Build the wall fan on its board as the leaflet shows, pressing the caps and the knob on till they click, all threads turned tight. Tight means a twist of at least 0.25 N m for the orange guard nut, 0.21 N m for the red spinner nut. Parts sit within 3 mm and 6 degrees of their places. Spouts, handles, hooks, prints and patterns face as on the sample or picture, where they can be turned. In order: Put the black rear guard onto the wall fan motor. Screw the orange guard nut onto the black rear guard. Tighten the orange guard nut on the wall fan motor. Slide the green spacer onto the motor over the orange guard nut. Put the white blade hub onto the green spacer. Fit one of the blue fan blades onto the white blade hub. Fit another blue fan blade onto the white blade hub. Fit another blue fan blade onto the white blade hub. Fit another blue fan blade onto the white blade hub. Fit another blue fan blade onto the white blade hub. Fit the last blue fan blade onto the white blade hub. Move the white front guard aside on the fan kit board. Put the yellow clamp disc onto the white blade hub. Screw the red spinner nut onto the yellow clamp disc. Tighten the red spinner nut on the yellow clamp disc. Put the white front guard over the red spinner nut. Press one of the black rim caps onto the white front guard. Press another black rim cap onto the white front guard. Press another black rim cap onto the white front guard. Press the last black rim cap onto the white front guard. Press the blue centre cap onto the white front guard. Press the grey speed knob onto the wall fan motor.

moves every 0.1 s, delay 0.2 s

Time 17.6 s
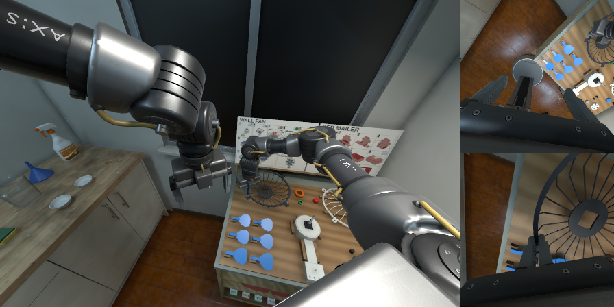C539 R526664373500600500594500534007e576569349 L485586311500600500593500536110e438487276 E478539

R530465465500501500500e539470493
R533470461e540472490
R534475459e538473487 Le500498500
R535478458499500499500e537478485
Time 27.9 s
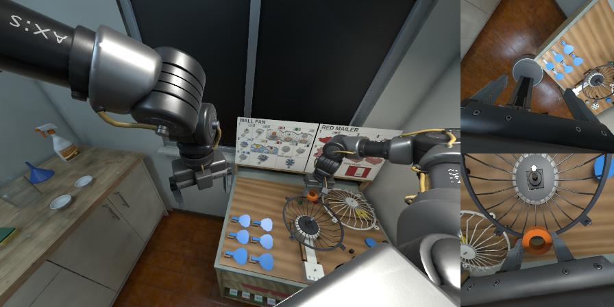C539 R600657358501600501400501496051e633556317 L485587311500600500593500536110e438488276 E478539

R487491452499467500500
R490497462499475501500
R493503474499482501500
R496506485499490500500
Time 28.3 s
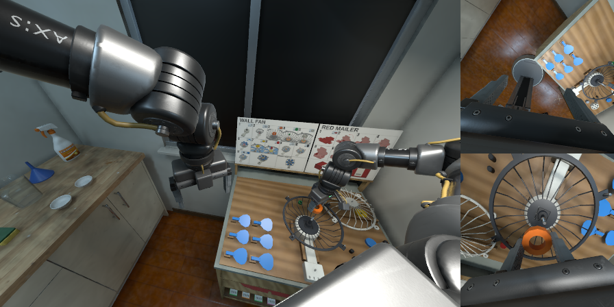C539 R595653340500600501412501453051e639557309 L485587311500600500593500536110e438488277 E478539

R498505494499496500500
hold
R499500500500500500500
hold
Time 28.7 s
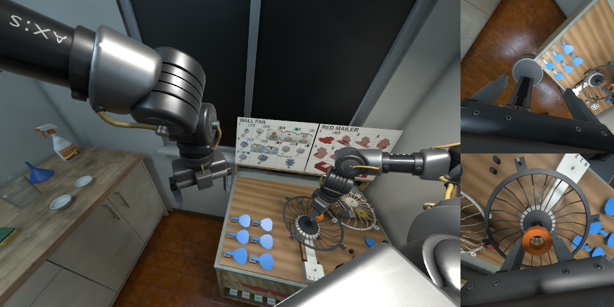C539 R594655336500600500417500445051e639557308 L485587311500600500593500536110e438488276 E478539

hold
R499504500
R499509501
R499515501
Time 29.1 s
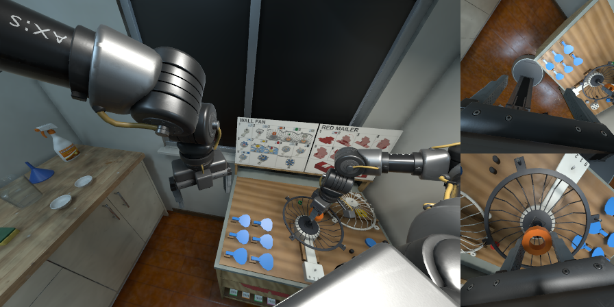C539 R594655336500600500417500445051e639557309 L485587311500600500593500536110e438488276 E478539

R499518500
R500521499
R500521500
R500522500
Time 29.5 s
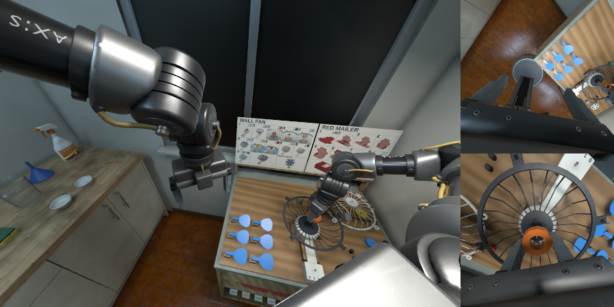C539 R594662336500600500417500445051e637559311 L485587311500600500593500536110e438488276 E478539

R499522500e497511504
R500520500
R500518500
R500514500
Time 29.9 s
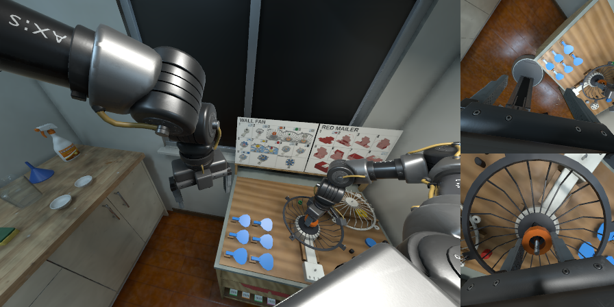C539 R594670336500600500417500445051e636562313 L485586311500600500593500536110e438487276 E478539

R499512499501502500500
R500507499501513500500
R500502499500528500500
R500501499500544501490
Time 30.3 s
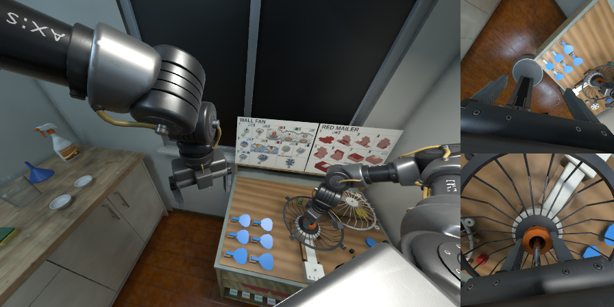C539 R594675337500600501414500450049e634564315 L485586311500600500593500536110e438487276 E478539

R500501499500554501490
R500501499500561500490
R500501499500562500500
R499501499500562500500e500500501
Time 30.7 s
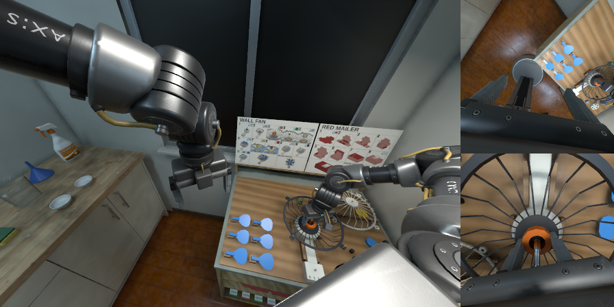C539 R594675337500600501401500514049e635565314 L485586311500600500593500536110e438487276 E478539

R499501499500562501500
R499501499500562501500
R499501499500562500500
R499501499500562500500
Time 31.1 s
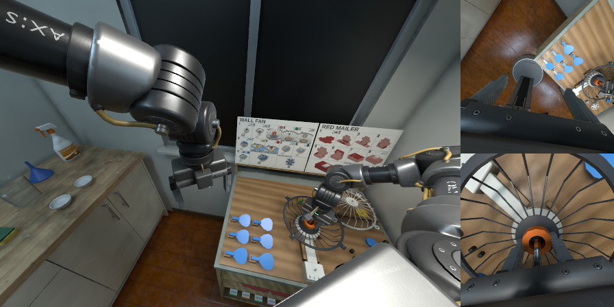C539 R594675336501600500443500582049e635565314 L485586311500600500593500536110e438487276 E478539

R499501499500562500500e500501500
R499501499501563500500
R499501499501562500500
R499501500501563500500
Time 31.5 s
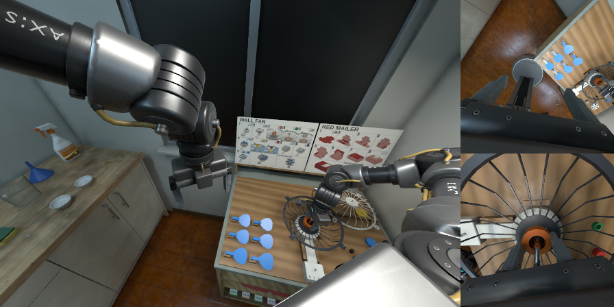C539 R594675336501600500520500598049e635566314 L485586311500600500593500536110e438487276 E478539

R499501500501562500500e499500501
R499501500501562500500
R499501500501562500500
R499501500501562500500
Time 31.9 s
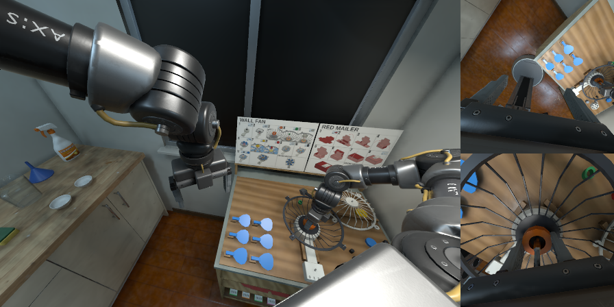C539 R594675336500600499586500551049e635566314 L485586311500600500593500536110e438487276 E478539

R499501500500561500500
R499501500500553499500
R499501500500543499500
R500501500500525499500
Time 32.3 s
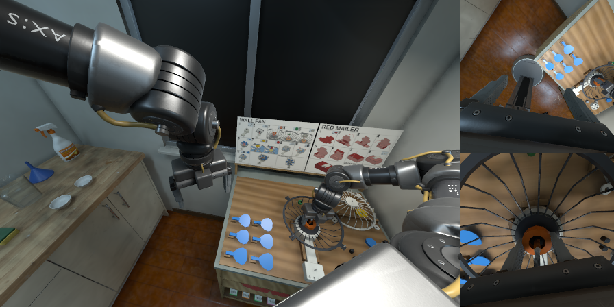C539 R594675336500600499597500476049e635567313 L485586311500600500593500536110e438487276 E478539

R500501500500511499500
hold
hold
hold
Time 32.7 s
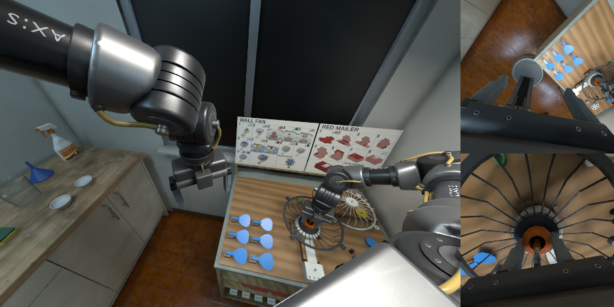C539 R594675336499600499589500455049e636568313 L485586311500600500593500536110e438487276 E478539

R500500500500500499515
hold
hold
hold
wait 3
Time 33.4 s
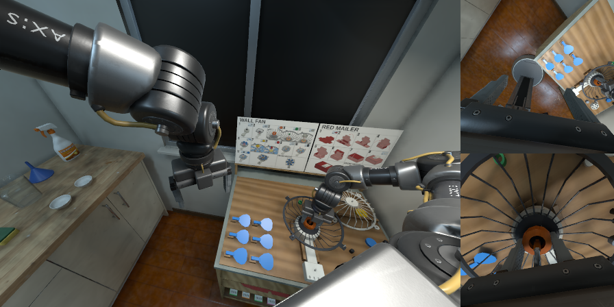C539 R594675336500600499589500454059e636568313 L485586311500600500593500536110e438487276 E478539

hold
R500500500500493500500e499498502
R500500500500480500500
R499500500500464500500
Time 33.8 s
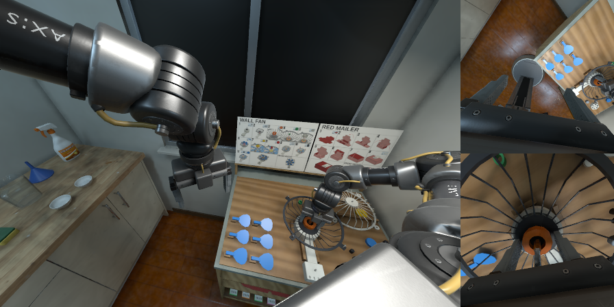C539 R594675336500600499590499457064e635567313 L485586311500600500593500536110e438487276 E478539

R499500499500451500500
R500500499500443500500
R500499499500440500500e501497500
R500499500500440500500
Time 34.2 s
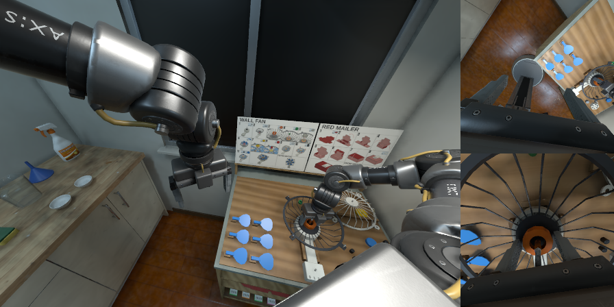C539 R594675336500600499599500515064e635567313 L485586311500600500593500536110e438487276 E478539

R500499500500440500500
R500500500500439500500
R500500499500440500500e499496502
R500500500500440500500
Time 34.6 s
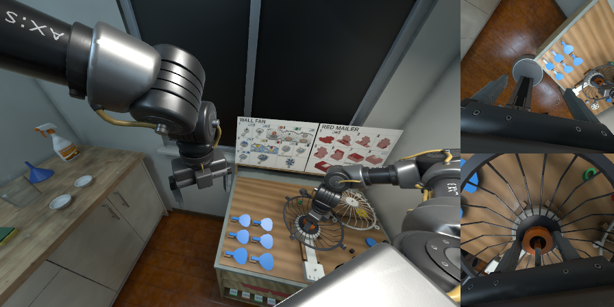C539 R594675336500600500558500582064e635567313 L485586311500600500593500536110e438487276 E478539

R500499500500439500500
R501500500500439500500
R500499500500440500500
R500499500500439500500
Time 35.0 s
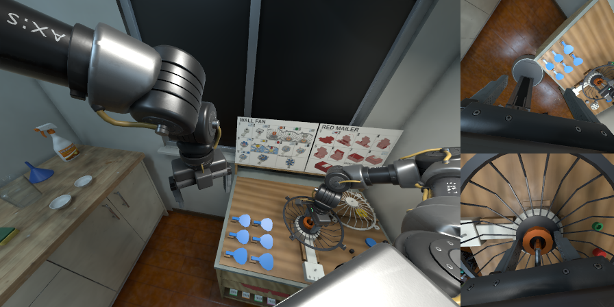C539 R594675336500600500481500598064e635566314 L485586311500600500593500536110e438487276 E478539

R500499500500439500500
R500500500500440500500e499497502
R500500500500440500500
R499500500500440500500
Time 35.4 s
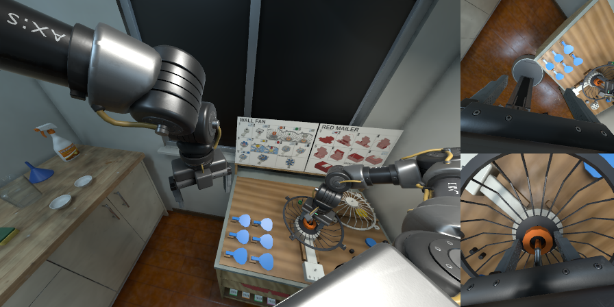C539 R594675336500600500416500554064e635565314 L485586311500600500593500536110e438487276 E478539

R500499500500440500500
R500499500500440500500
R500499500500439500500
R499500500500440500500e497497504
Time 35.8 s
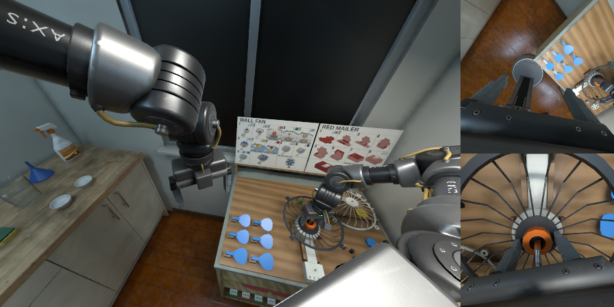C539 R594675336500600500403500476064e635565314 L485586311500600500593500536110e438487276 E478539

R499500500500440500500
R500499500500440500500
R500499499500440500500
R500499499500445500500
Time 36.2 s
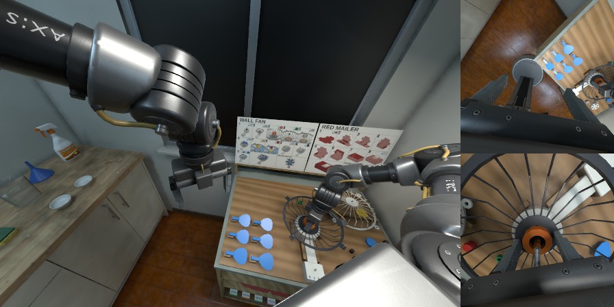C539 R594675336500600500450500413064e634564315 L485586311500600500593500536110e438487276 E478539

R500500499500453500500
R500500500500467500500
R500500500500483500500
hold
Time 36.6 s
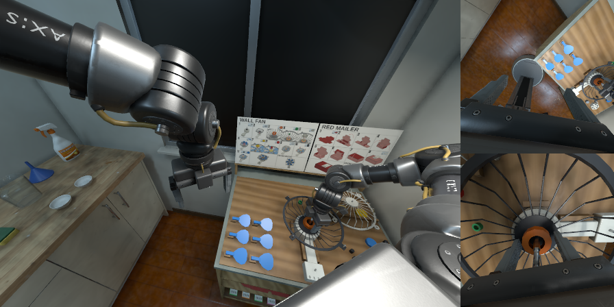C539 R594675336500600500511500401064e634564315 L485586311500600500593500536110e438487276 E478539

hold
hold
R500500500500500500460
R500500500500500500460
R500500500500500500460
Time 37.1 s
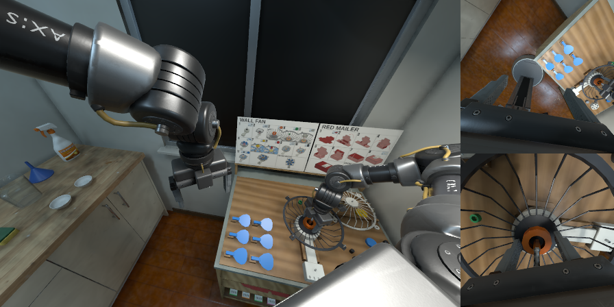C539 R594675336500600500516500401064e634564315 L485586311500600500593500536110e438487276 E478539

R499500500500500500460
R500500499500500500490
R500500499500500500490
R500500499500507500490
R500500499500520500500
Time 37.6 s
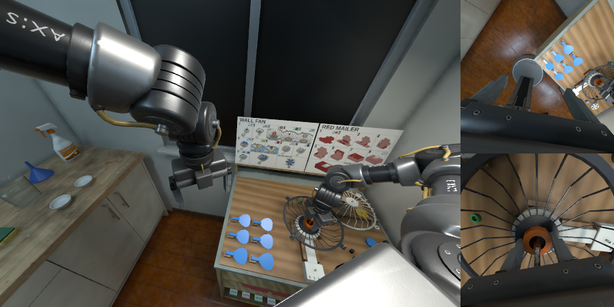C539 R594675336500600500516500401051e634564315 L485586311500600500593500536110e438487276 E478539

R499500499500536500500e499498502
R499500499500549500500
R499500499500556500500
R499500499500559500500
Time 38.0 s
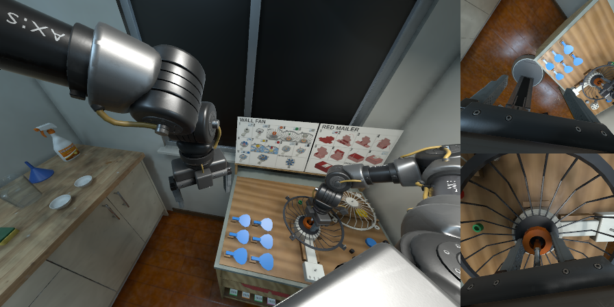C539 R594675336500600500484500401051e634564315 L485586311500600500593500536110e438487276 E478539

R500500499500560500500
R500500500500561500500
R500500500500561500500
R500500500500560500500e498499502
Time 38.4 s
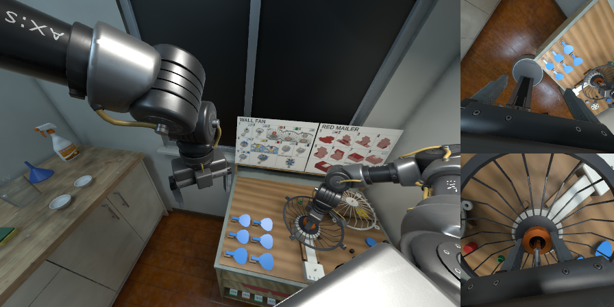C539 R594675336500600500419500442051e635565314 L485586311500600500593500536110e438487276 E478539

R500500500500560500500
R500500500500560500500
R500500500500560500500
R500500500500560500500
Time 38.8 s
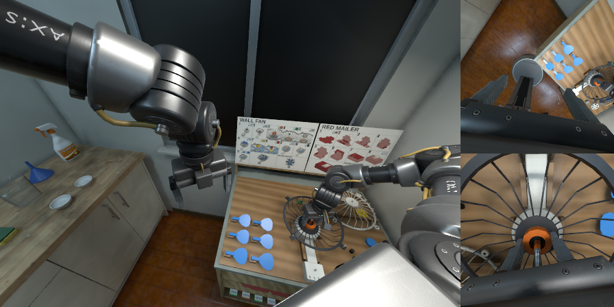C539 R594675336500600500402500518051e635565314 L485586311500600500593500536110e438487276 E478539

R500500500500560500500
R500500500500561500500
R500500500500560500500
R500500499500559500500e500500500
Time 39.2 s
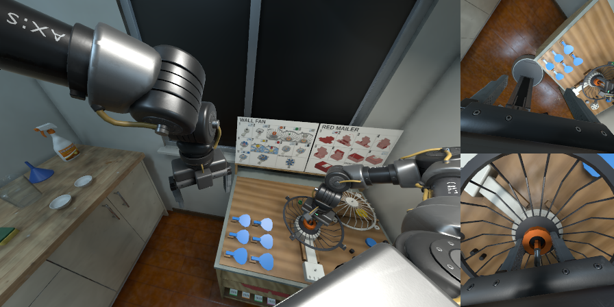C539 R594675336500600500445500584051e635566313 L485586311500600500593500536110e438487276 E478539

R501500499500560500500
R501500499500560500500
R500500499500560500500
R500500499500560500500
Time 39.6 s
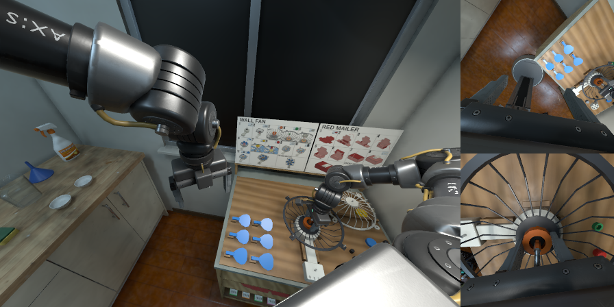C539 R594675336500600500521500598051e635566313 L485586311500600500593500536110e438487276 E478539

R500500499500561500500e499500501
R500500499500560500500
R500500499500560500500
R500500499500560500500
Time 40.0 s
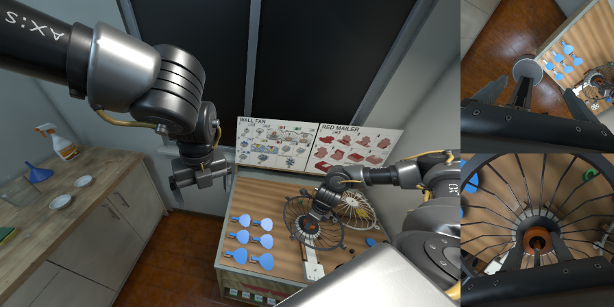C539 R594675336500600500585500552051e635566313 L485586311500600500593500536110e438487276 E478539

R500500499500556500500
R500500499500547500500
R500500499500533500500
R500500499500517500500
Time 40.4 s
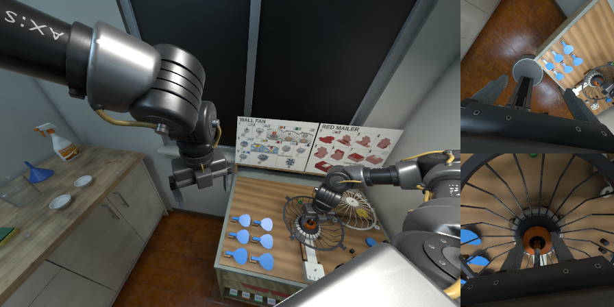C539 R594675336500600500598500479051e636567312 L485586311500600500593500536110e438487276 E478539

hold
hold
hold
R500500499499500499513
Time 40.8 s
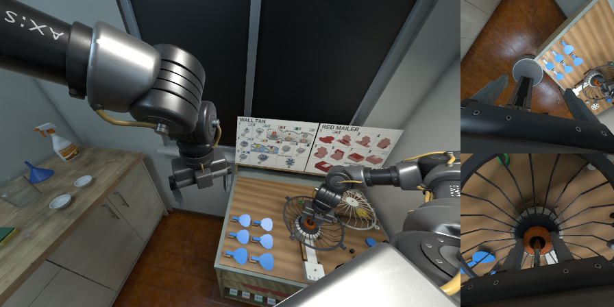C539 R594675336499600501591501458051e636567312 L485586311500600500593500536110e438487276 E478539

hold
hold
hold
hold
hold
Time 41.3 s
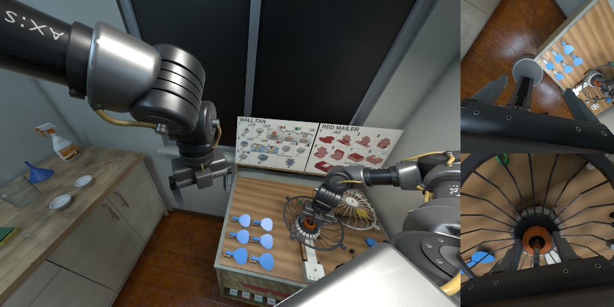C539 R594675336500600500591500458064e636567312 L485586311500600500593500536110e438487276 E478539

R500499500500493500500e499496502
R500499500500480500500
R499500500500464500500
R499500499500451500500
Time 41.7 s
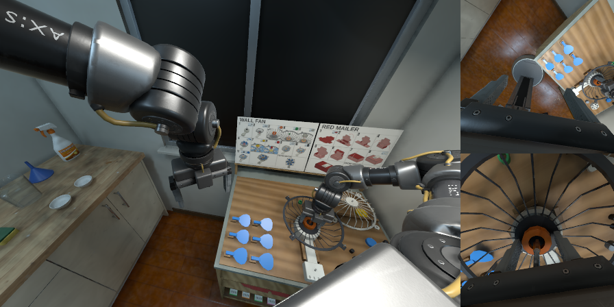C539 R594675336500600500595500468064e635567313 L485586311500600500593500536110e438487276 E478539

R499500500500443500500
R500500500500440500500
R500500500500439500500
R500500499500439500500e499497502
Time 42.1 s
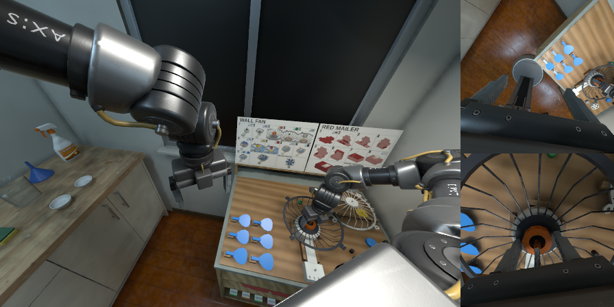C539 R594676336500600500593500538064e635567313 L485586311500600500593500536110e438487276 E478539

R500500499500439500500
R499499500500440500500
R500499500500439500500
R500500500500439500500
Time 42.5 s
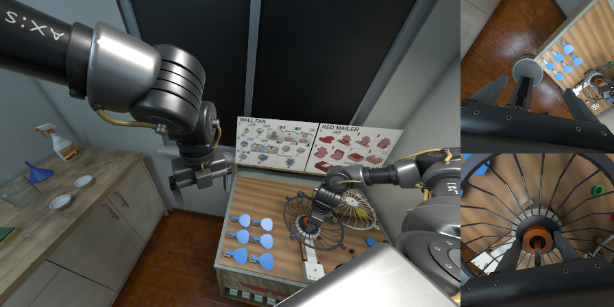C539 R594675336500600500537500593064e635566313 L485586311500600500593500536110e438487276 E478539

R500500500500440500500
R500500500500440500500e499497502
R500499500500439500500
R500499500500439500500
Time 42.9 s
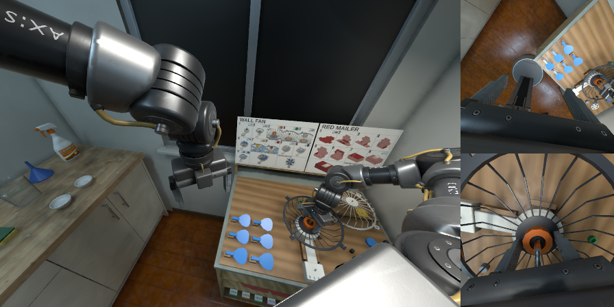C539 R594675336500600500458500591064e635566314 L485586311500600500593500536110e438487276 E478539

R499500499500439500500
R500500499500440500500
R500500500500440500500e498497503
R500500500500439500500
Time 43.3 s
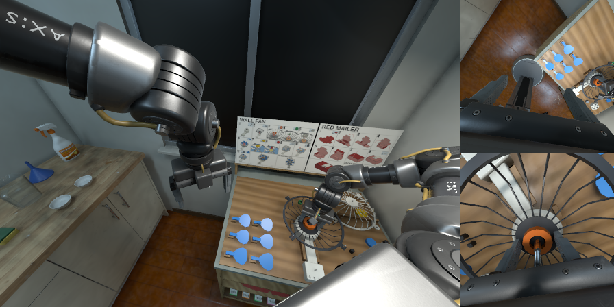C539 R594675336500600500405500532064e635565314 L485586311500600500593500536110e438487276 E478539

R499500500500439500500
R500500499500439500500
R500499500500440500500
R500499500500440500500
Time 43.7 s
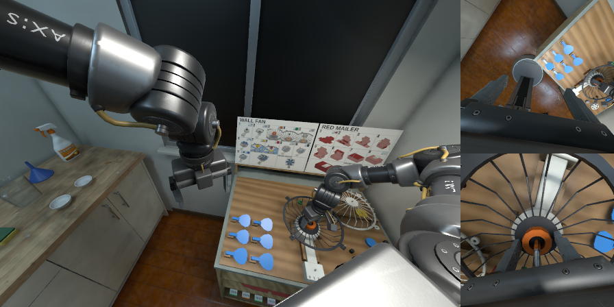C539 R594676336500600500412500453064e634565315 L485586311500600500593500536110e438487276 E478539

R500500500500440500500e498497503
R500500500500440500500
R500500500500439500500
R499499500500439500500
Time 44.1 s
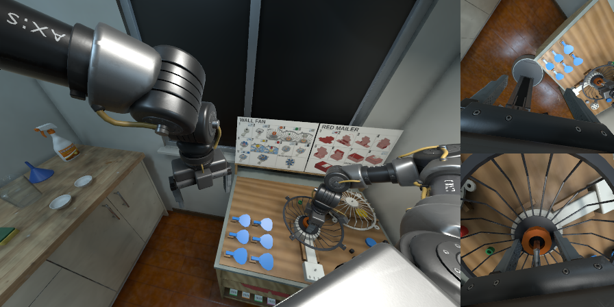C539 R594675336500600500473500404064e634564315 L485586311500600500593500536110e438487276 E478539

R500500499500444500500
R500500499500453500500
R500500500500467500500
R500500500500483500500
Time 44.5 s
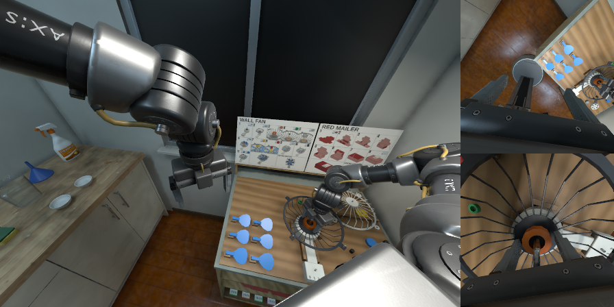C539 R594675336500600500545500411064e634564315 L485586311500600500593500536110e438487276 E478539

hold
hold
hold
R500499500500501500460
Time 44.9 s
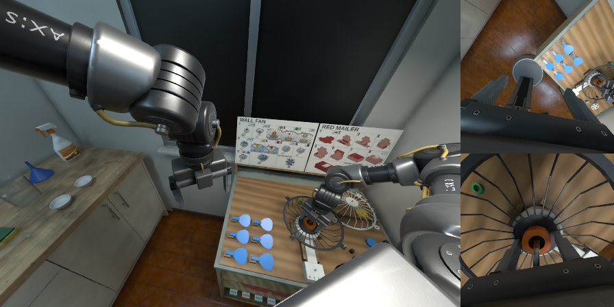C539 R594675336500600500558500418064e634564315 L485586311500600500593500536110e438487276 E478539

R500499500500500500460
R499499500500500500460
R499500500500500500460
R500500499500500500490
R500500499500500500490
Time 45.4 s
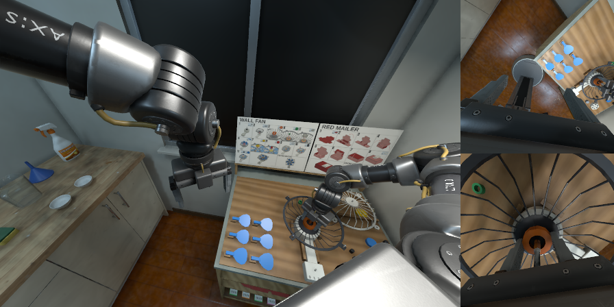C539 R594675336500600500558500418051e634564315 L485586311500600500593500536110e438487276 E478539

R500500499499508500490
R500500499499521500500
R500500499500536500500
R500500499500549500500
R500500499500557500500
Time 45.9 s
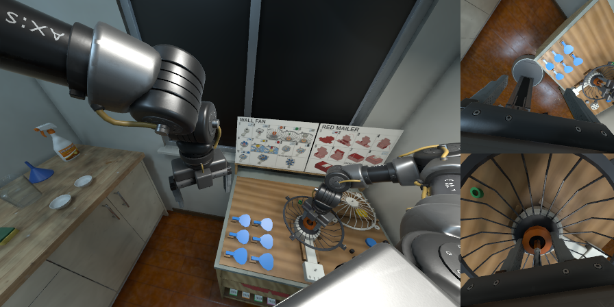C539 R594675336500600500543500410051e634564315 L485586311500600500593500536110e438487276 E478539

R500500499500560500500
R500500499500561500500
R500500499500562500500
R500500499500561500500
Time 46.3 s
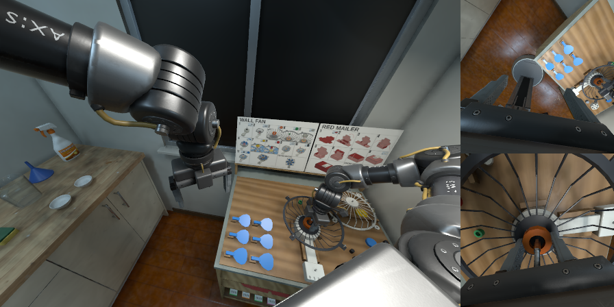C539 R594675336500600500470500405051e635565314 L485586311500600500593500536110e438487276 E478539

R500500499500561500500e499500501
R500500499500561500500
R499500499500561500500
R499500500500562500490
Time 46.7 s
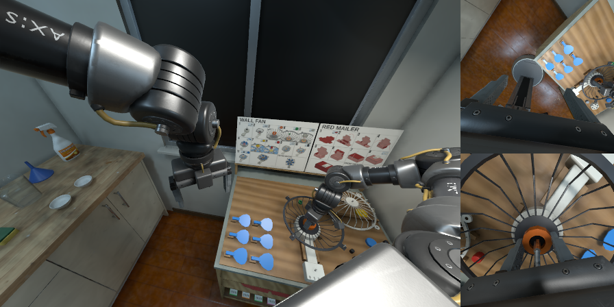C539 R594675336500600500410500457050e635565314 L485586311500600500593500536110e438487276 E478539

R499500500500561500490
R500500500500561500490
R500500500500561500500e501500499
R500500500500561500500
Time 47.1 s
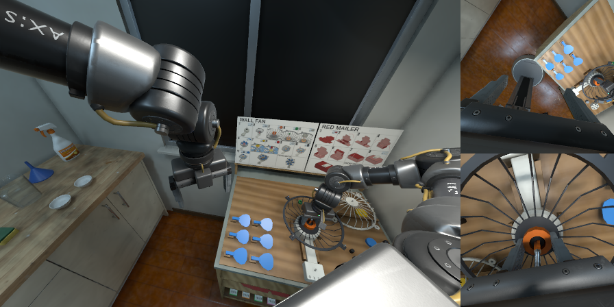C539 R594675336500600500407500537049e635566313 L485586311500600500593500536110e438487276 E478539

R500500500500562500500
R500500500500562500500
R501500500500561500500
R501500499500561500500e499499501
